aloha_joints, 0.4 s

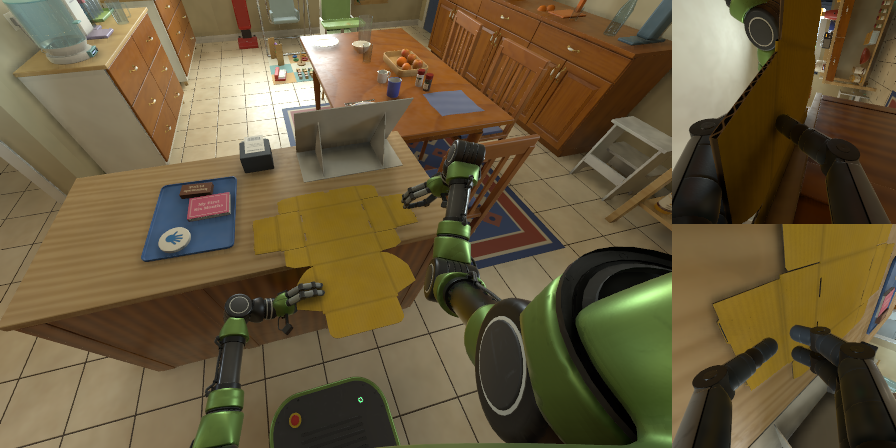R joints 29 33 83 5 -110 -110, 610 -401 879, 18 66 -73, 1 74 67, 12, tips 0 -15 145, 12 14 147, -12 14 147. L joints -6 -7 90 70 -82 -94, 406 -51 818, -1 -95 32, -1 -32 -95, 0, tips 0 0 142, 12 -14 145, -12 -15 144. Torso joints 526. Base. Head -14 52. Camera 106 -20 1525, 59 -15 -79, -25 -97 0
[-0.112, -0.117, 1.568, 1.214, -1.435, -1.646, 0.00, 0.000, 0.000, 0.142, 0.012, -0.014, 0.145, -0.012, -0.015, 0.144, 0.512, 0.573, 1.456, 0.095, -1.922, -1.914, 0.09, 0.000, -0.015, 0.145, 0.012, 0.014, 0.147, -0.012, 0.014, 0.147, 0.526, 0.000, 0.000, 0.000, -0.249, 0.912]

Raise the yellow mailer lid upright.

[-0.123, -0.189, 1.633, 1.221, -1.414, -1.650, 0.00, 0.000, -0.015, 0.134, 0.012, 0.003, 0.138, -0.012, -0.001, 0.138, 0.511, 0.574, 1.453, 0.095, -1.921, -1.914, 0.09, 0.000, -0.015, 0.145, 0.012, 0.014, 0.147, -0.012, 0.014, 0.147, 0.526, 0.000, 0.000, 0.000, -0.250, 0.914]
